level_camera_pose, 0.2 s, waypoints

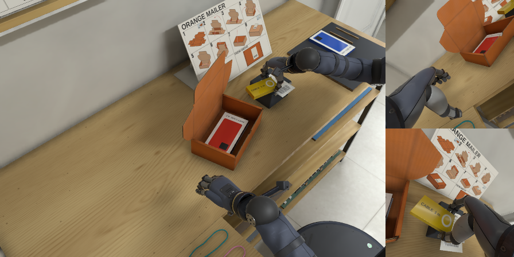R 284 893 979, -4 100 8, -49 -9 87, 49, tips 15 11 124, 23 75 125, 7 75 125, -10 43 56, -22 42 51. L 72 890 497, -15 97 20, 60 25 -76, 84, tips 15 3 124, 21 -96 125, 4 -96 125, -13 -97 122, -28 -96 107. Base. Camera 1855, 0 76 65, 100 0 0
R571723495496600508451491587049t500500500i500500500m500500500r500500500l500500500 L518722374485597520560525424084t500500500i500500500m500500500r500500500l500500500 B500500500

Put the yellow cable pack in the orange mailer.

R561723486494600507440491579034t501521497i499489498m500489497r500499500 L518723374485597520560525424084i500501501m500501500l500498499
